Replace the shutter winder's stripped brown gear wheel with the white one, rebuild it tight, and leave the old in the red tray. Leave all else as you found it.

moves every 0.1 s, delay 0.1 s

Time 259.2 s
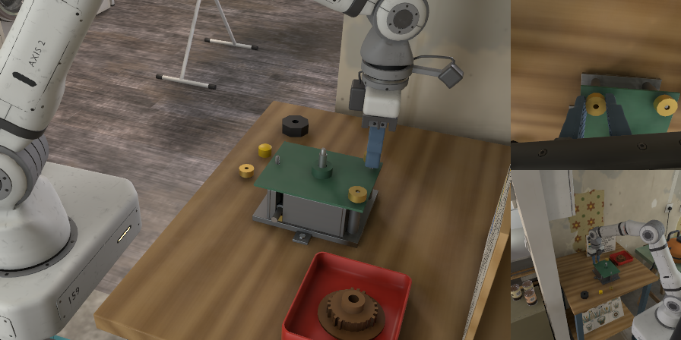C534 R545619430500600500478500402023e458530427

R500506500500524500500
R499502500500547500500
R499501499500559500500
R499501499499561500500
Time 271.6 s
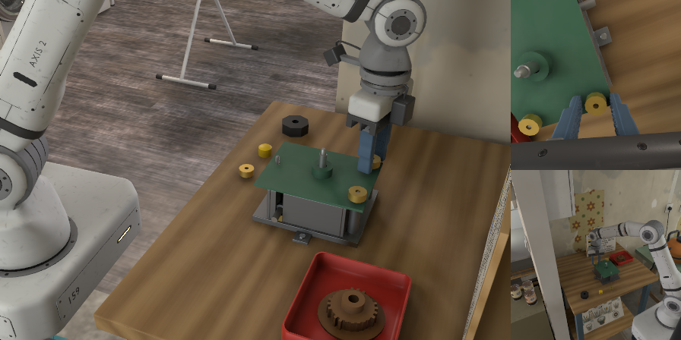C534 R545621430500600500552500585034e459530427

R500500500500441500500
R500500500500441500500
R500500500500442500500
R500500500500442500500
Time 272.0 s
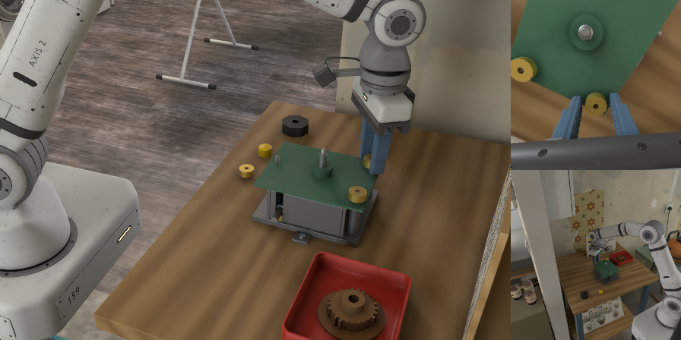C534 R545621430500600500471500596034e459530427

R500499500500442500500
R500500500500442500500
R500500500500441500500
R500500500500441500500
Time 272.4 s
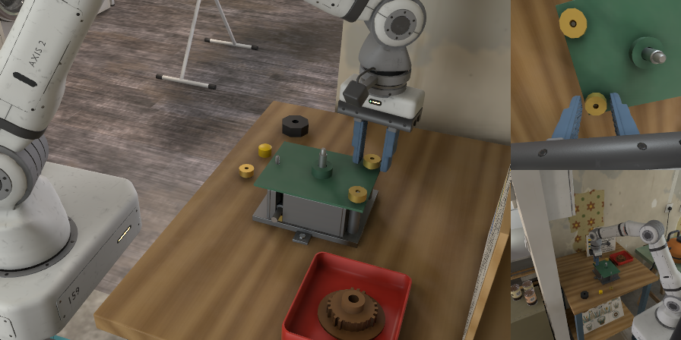C534 R545621430500600500409500542034e458530427

R500499500500442500500
R500500500500442500500
R500500500500442500500
R500500500500442500500
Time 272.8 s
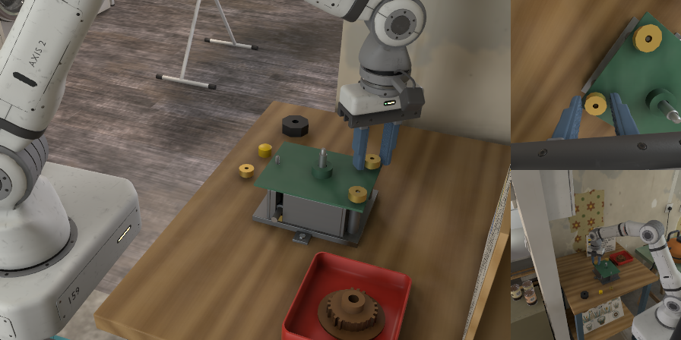C534 R545621430500600500409500460034e459530427

R499499500500443500500
R499499500500460500500
R500500500500483500500
hold
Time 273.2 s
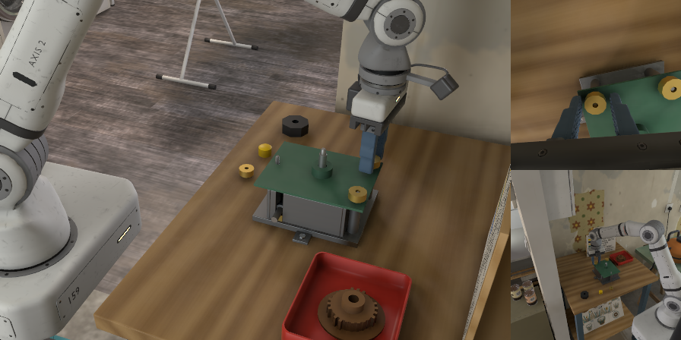C534 R545621430500600500454500411034e458530427

hold
R500500500500500500466
hold
hold
hold
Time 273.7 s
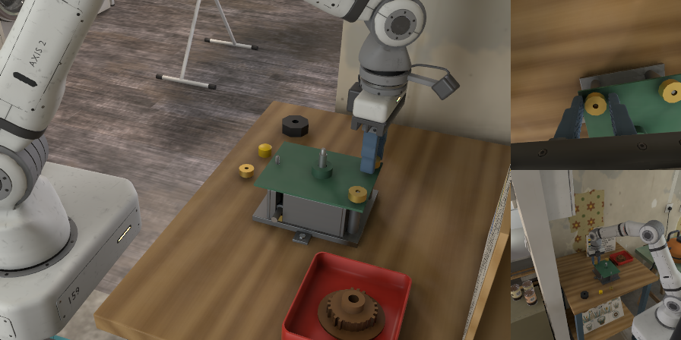C534 R545621430500600500454500411026e459530427

R499499500500502500500
R499499500500519500500
R499499500500541500500
R499499500500555500500
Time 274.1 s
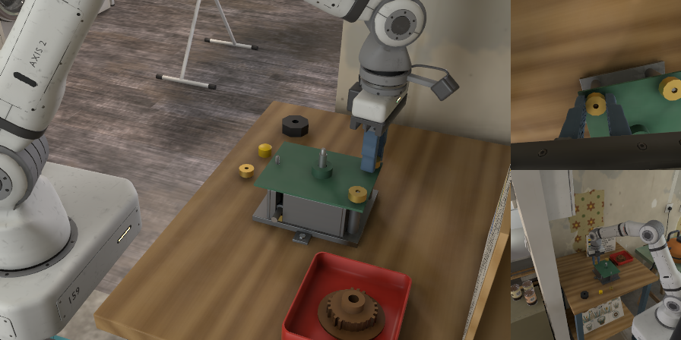C534 R545621430500600500445500416023e459530427

R499499500500559500500
R499499500500559500500
R499499500500558500500
R500499500500558500500
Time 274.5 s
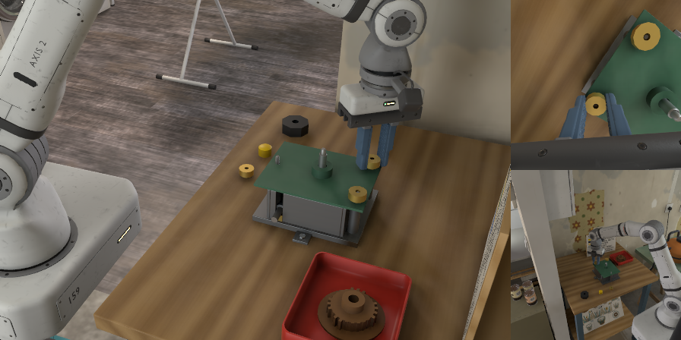C534 R545621430500600500401500483023e459530427

R500499500500558500500
R500499500500559500500
R500499500500559500500
R500499500500558500500
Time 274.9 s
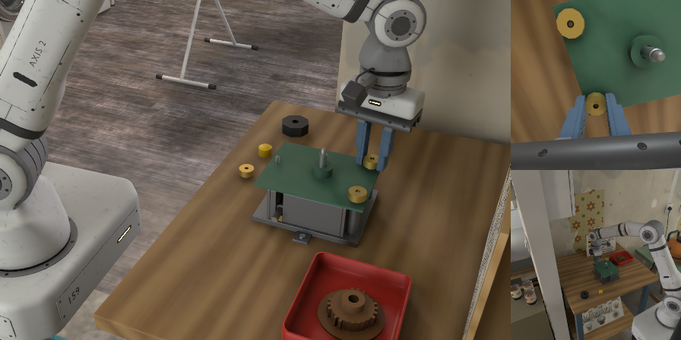C534 R545621430500600500422500562023e459530427

R500499500499558500500
R500499500499558500500
R500499500500559500500
R500499500500559500500
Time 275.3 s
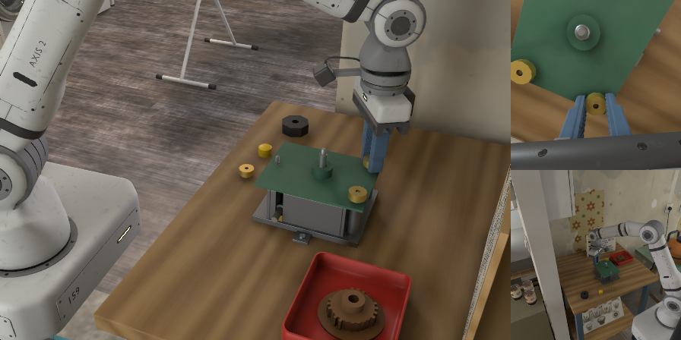C534 R545621430500600500494500600023e459530427

R500499500500558500500
R500499500500558500500
R500499500500559500500
R500499500500559500500
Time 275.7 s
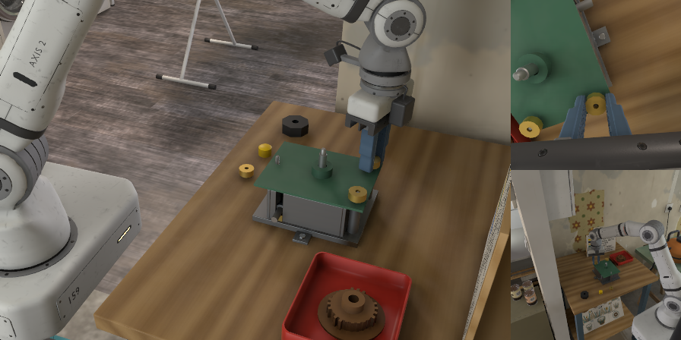C534 R545621430500600500571500570023e459530427

R500499500500558500500
R500499500500558500500
R500499500500558500500
R500499500500559501500
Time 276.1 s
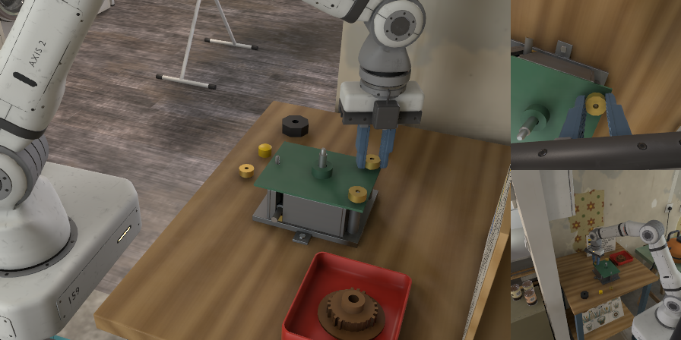C534 R545621430500600500600500493023e458530427

R500499500500559501500
R500499500500558500500
R499499500500557500500
R499499500500540500500
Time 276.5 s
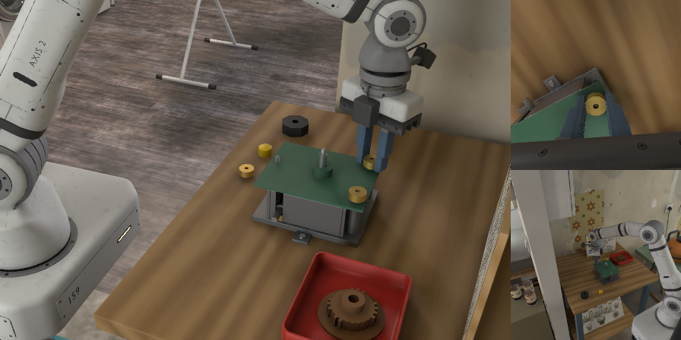C534 R545621430500600500561500421023e459530427

R499499500500517500500
hold
hold
R499499500500500500511
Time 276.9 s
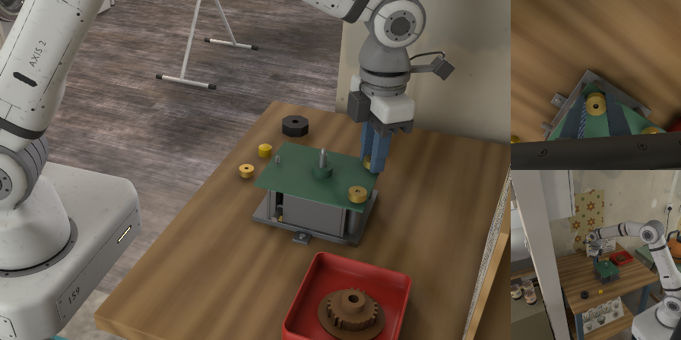C534 R545621430500600500530500405023e458530427

hold
hold
hold
R500500500
hold
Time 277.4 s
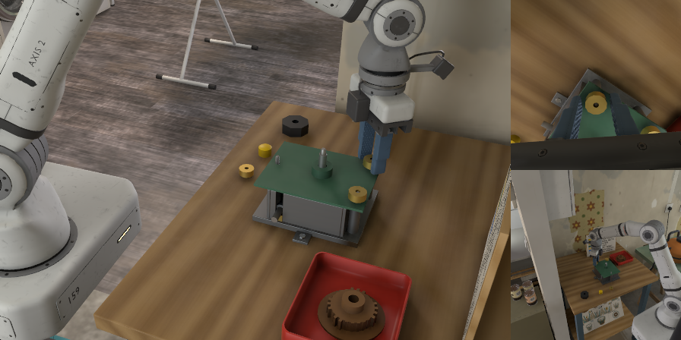C534 R545621430500600500530500404034e458530427

R500500500500491500500
R500500500500468500500
R500500500500448500500
R500500500500439500500
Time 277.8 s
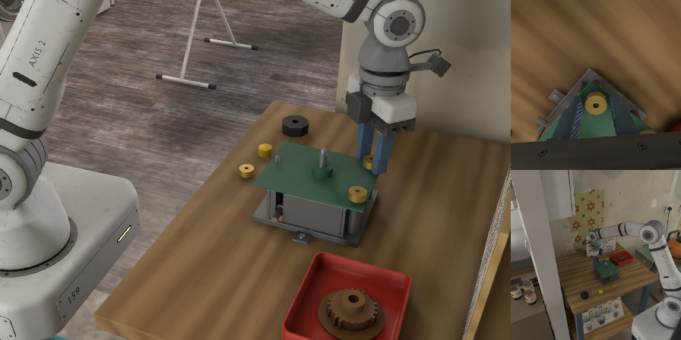C534 R545621430500600500548500412034e458530427

R500500500500438500500
R500500500500438500500
R500499500500438500500
R500499500500438500500
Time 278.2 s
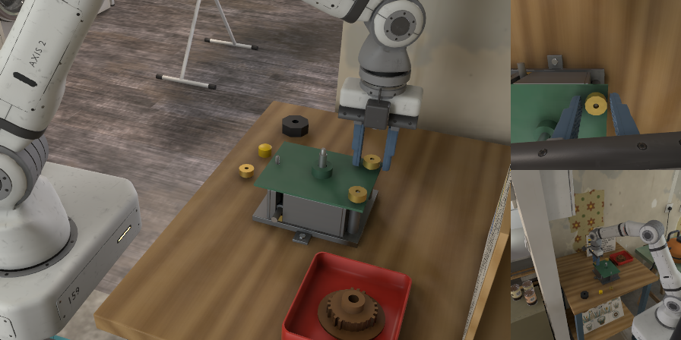C534 R545621430500600500598500481034e459530427

R500500500500438500500
R500500500500438500500
R499500500500438501500
R499500500500438500500
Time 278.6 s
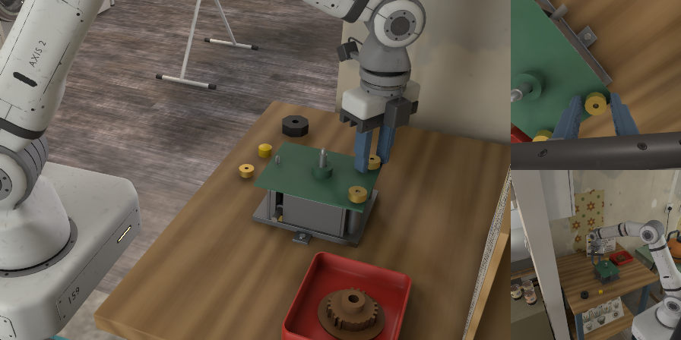C534 R545621430500600500576500565034e459530427

R500500500500438500500
R500499500500438500500
R500499500500447500500
R500500500500470500500
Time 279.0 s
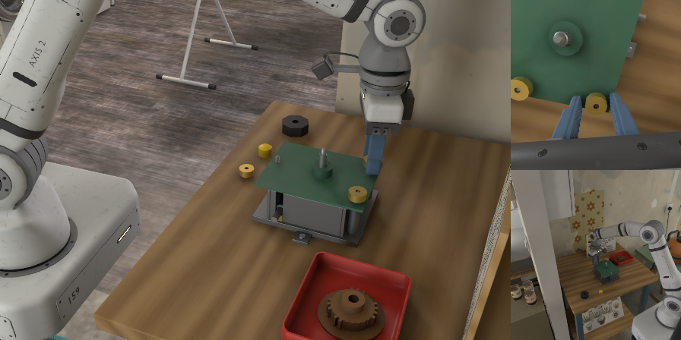C534 R545621430500600500496500600034e458530427

hold
hold
R500500500500500500466
hold
hold
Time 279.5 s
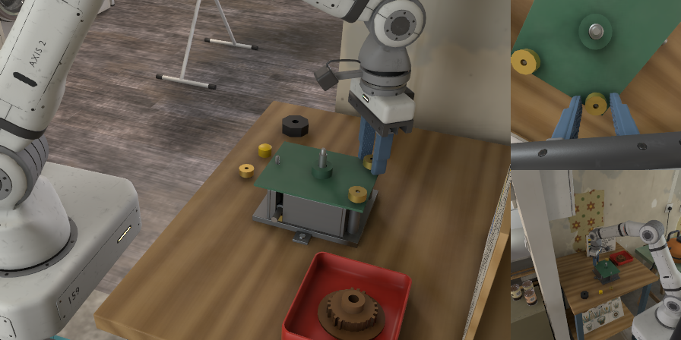C534 R545621430500600500470500595034e459530427

hold
hold
hold
R500499500500502500500
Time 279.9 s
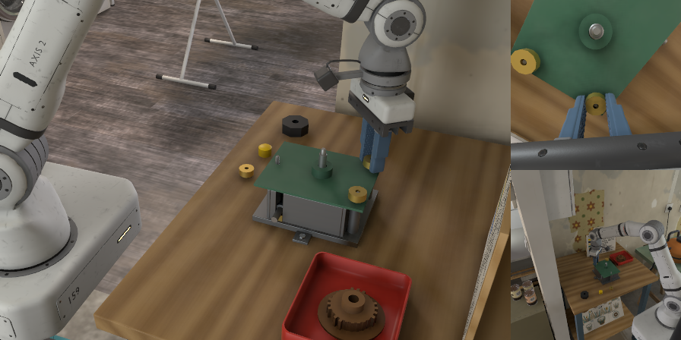C534 R545621430500600500470500595023e459530427

R500500500500517500500
R500500500500536500500
R500500500500547500500
R500500500500550500500
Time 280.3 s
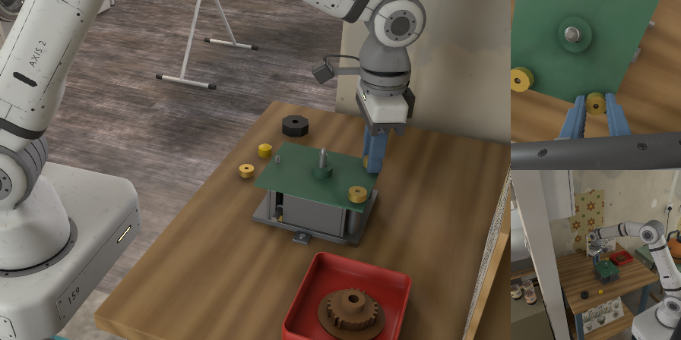C534 R545621430500600500503500600023e459530427

R500500500500550500500
R500500500500551500500
R500500500500551500500
R500500500500550500500
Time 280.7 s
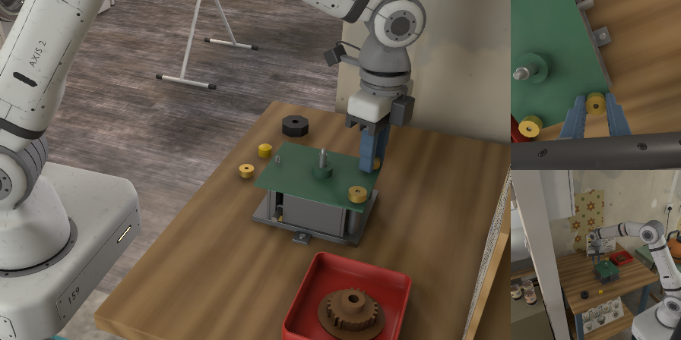C534 R545621430500600500569500572023e459530427

R500500500500550500500
R500500500500550500500
R500500500500538500500
R500500500500522500500
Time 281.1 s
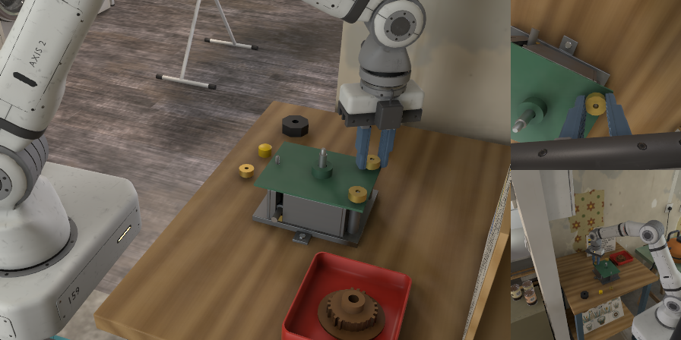C534 R545621430500600500600500509023e459530427

R500499500500513500500
R500499500500511500500
R500499500500511500500
R500499500500511500500
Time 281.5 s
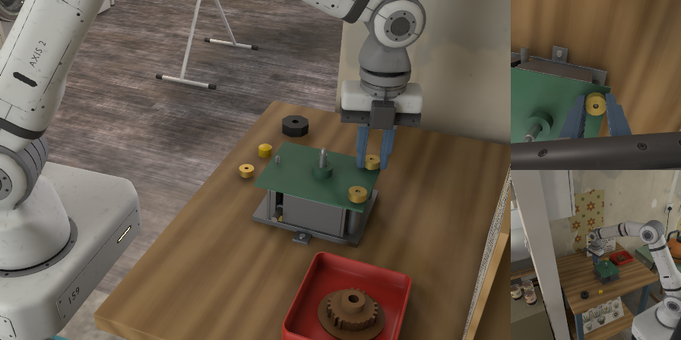C534 R545621430500600500599500489023e459530427

R500499500500511500500
R500499500500511500500
R500500500500511500500
R500500500500511500500
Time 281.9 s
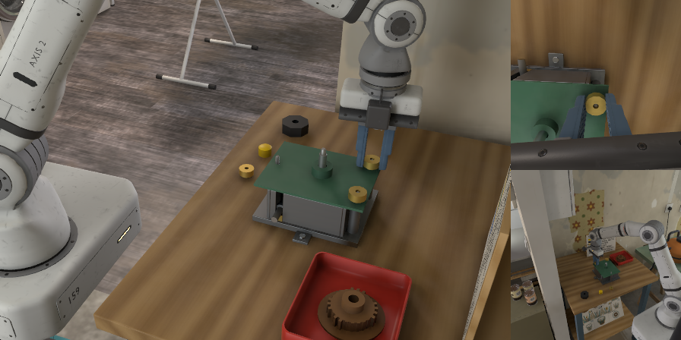C534 R545621430500600500596500473023e459530427

R500500500500509500500
R500500500500506500500
R500500500500505500500
R500500500500505500500
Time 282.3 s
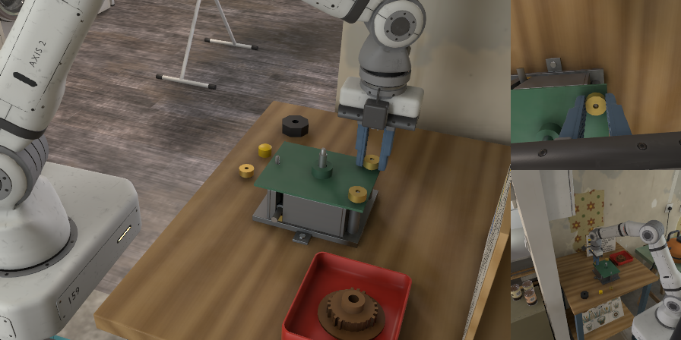C534 R545621430500600500593500463023e459530427

R500500500500505500500
R500500500500499500500
hold
hold
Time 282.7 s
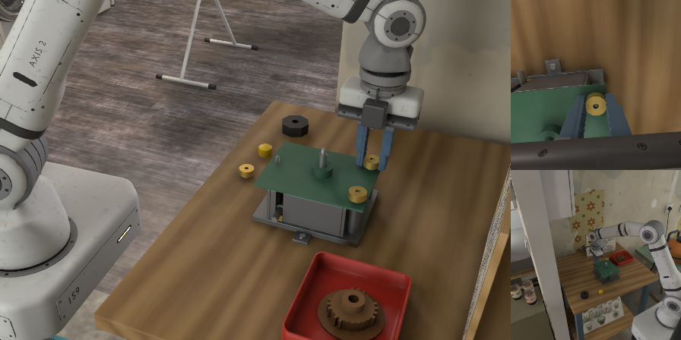C534 R545621430500600500592500461023e459530427

hold
hold
R500500500500499500519
hold
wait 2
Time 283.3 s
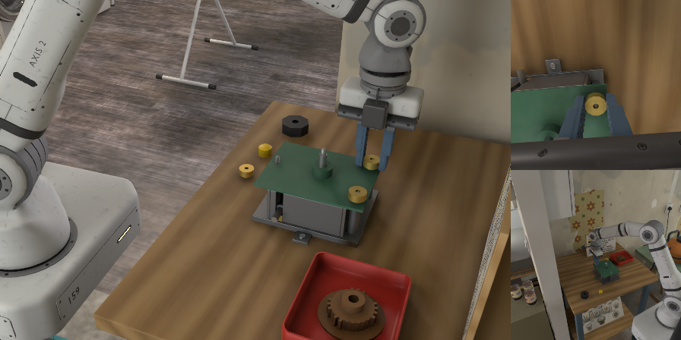C534 R545621430500600500592500462029e459530427

hold
hold
R500497500
R500490500
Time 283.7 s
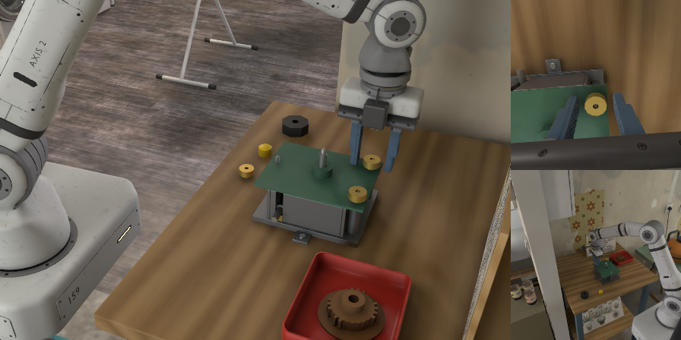C534 R545621430500600500593500462042e459530427

R498480501500496500500
R491467503500483500500
R481461507500471500500
R467472513500466500500
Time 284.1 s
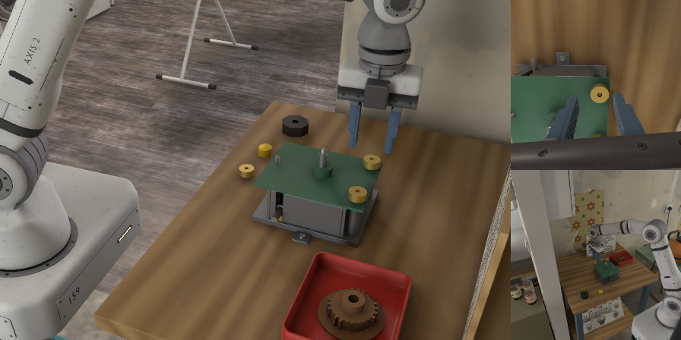C534 R543611431500600500597500477042e455528427

R456487518500465500500
R451497520500465500500
R449501519500465501500
R450505519500465501500
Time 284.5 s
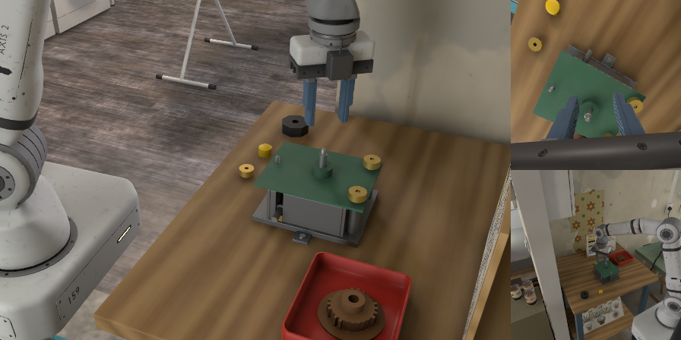C534 R525606438501600500596499528042e439521428

R451509519500466501500
R452514519501466500500
R457521517501465501500
R468533512500465501500
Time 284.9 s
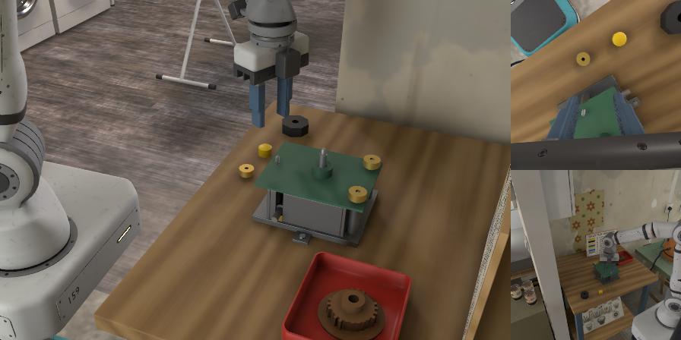C534 R504611446501600500570499571042e422517428

R480541508500468501500
R490540504500479500500
R496532501500489500500
R500517500
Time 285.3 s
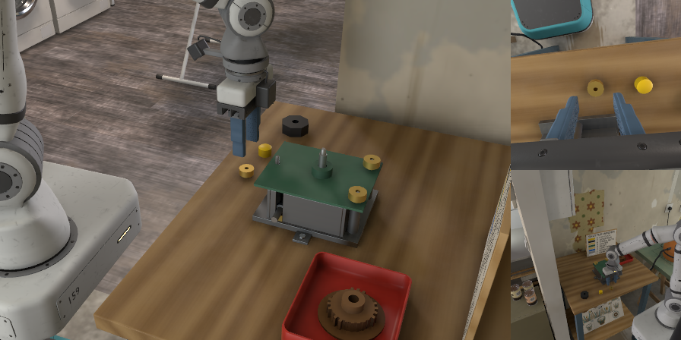C534 R496627449500600500539500592042e421517429

hold
hold
hold
R500511499
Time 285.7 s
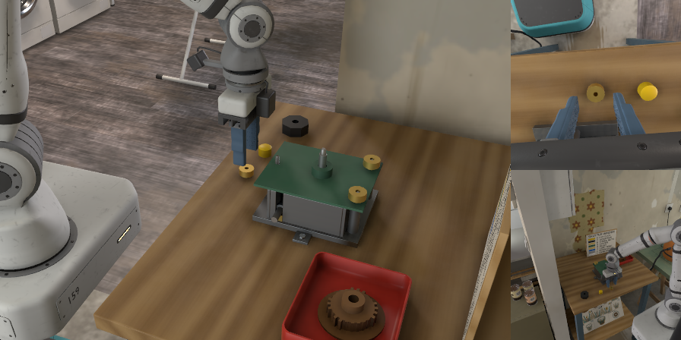C534 R497629449500600500537500593042e424517429

R500520499
R500522500
R500516500
R499508500
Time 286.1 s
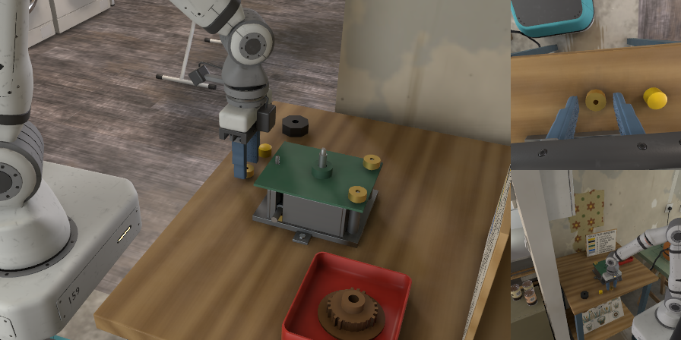C534 R497637449500600500537500593042e428518430

hold
R500500500
hold
R500500500500500500460
R500500500500500500460
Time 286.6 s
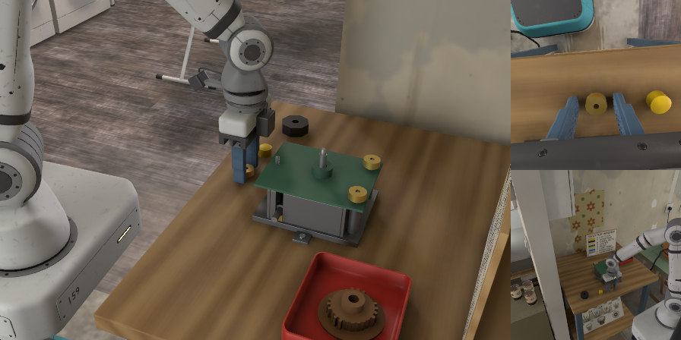C534 R497638449500600500537500593042e430518431

R500500500500500500460
hold
hold
hold
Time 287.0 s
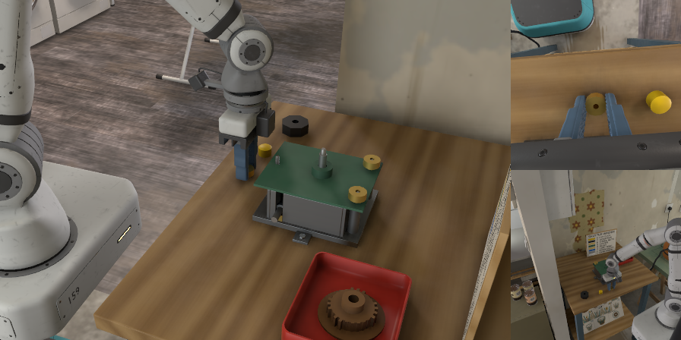C534 R497638449500600500537500593023e430518431

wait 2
R500494500
R500488500500498500500
R500481500500486500500
R500478500500472500500
R500476500501458500500
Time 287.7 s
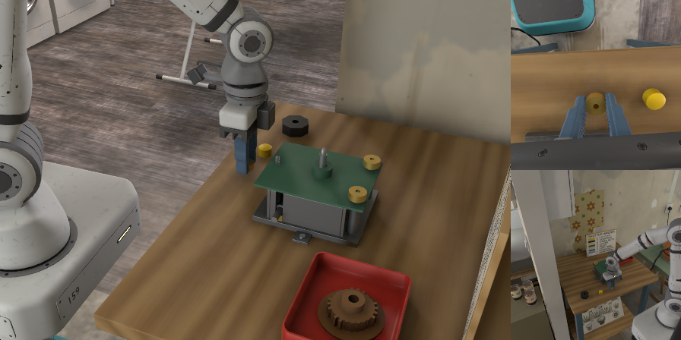C534 R497634449500600500530500596023e427518430

R500477500501449500500
R500478500500444500500
R500478500499443500500
R501478499500443500500
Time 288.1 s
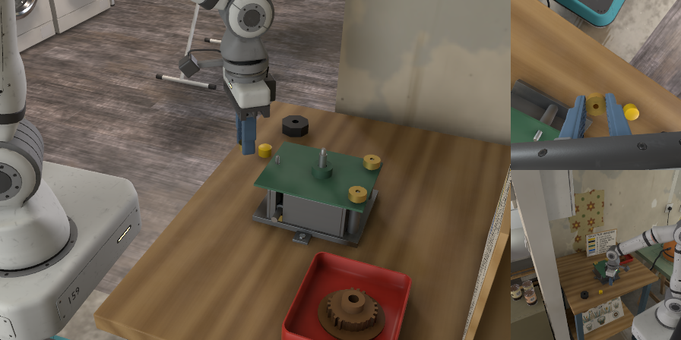C534 R497624449500600501462500592023e421517428

R502479498500443500500
R505481494500443500500
R507483490500443500500
R511488486500443500500
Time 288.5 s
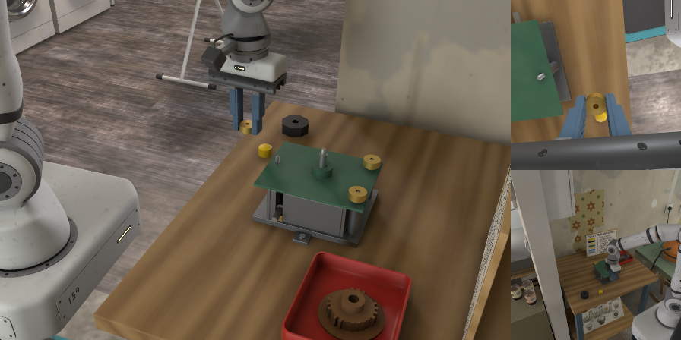C534 R498615447500600500406500534023e417516427

R512492484500443500500
R513496484500443500500
R514498483500443500500
R514500482500443500500
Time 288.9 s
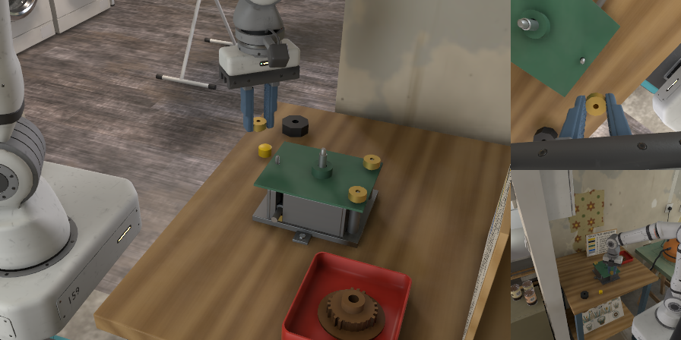C534 R502611441500600500411500454023e419516427

R513502483500445500500
R511508486500455499500
R509512489500467499500
R505513494500482500500
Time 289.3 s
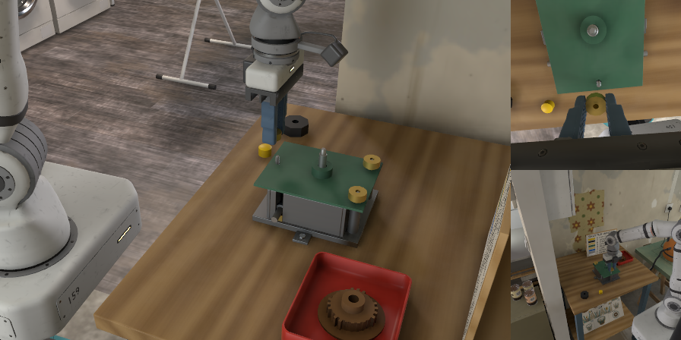C534 R508613434500600500467500406023e424517426

R502510497500493500500
R499509500
R499508500
R500505500
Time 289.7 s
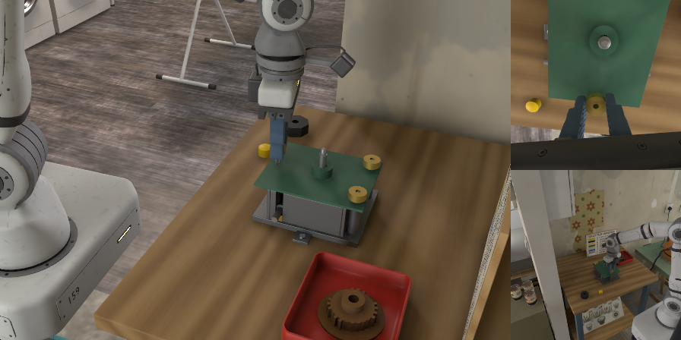C534 R509617433500600500483500402023e427518426

R500502500
hold
hold
R500503500
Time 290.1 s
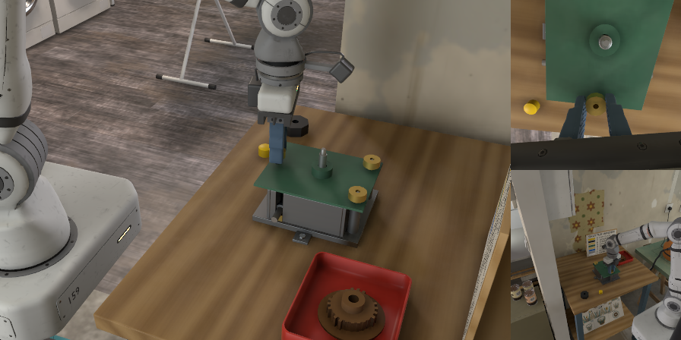C534 R509619433500600500483500402023e427518426

R500506500500504500500
R500505500500525500500
R500502500500547500500
R499501499500559500500
